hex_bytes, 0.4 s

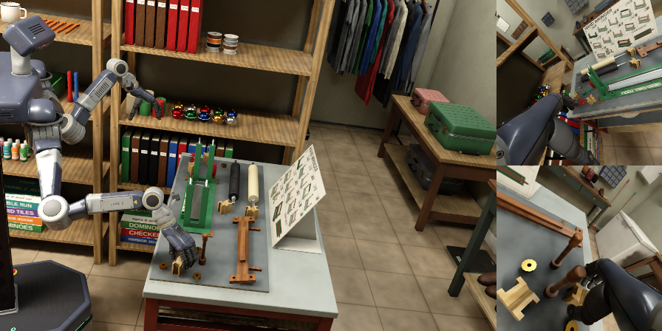R -76 1060 1300, 0 100 1, 92 0 -40, 44, tips 15 17 125, 21 76 125, 4 76 125, -12 77 122, -28 79 109. L -316 814 1876, 0 100 0, -91 0 -41, 96, tips 15 12 123, 21 -106 124, 4 -106 125, -13 -107 122, -28 -104 102. Base. Camera 1114, 7 46 89, 99 -14 0

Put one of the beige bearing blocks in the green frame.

7FC7FC856800800800ABC80185A8007FF7B78018007A48008007A88017FE7B8800800800800800800800000800800800800800800800800800800800800800800800800800800
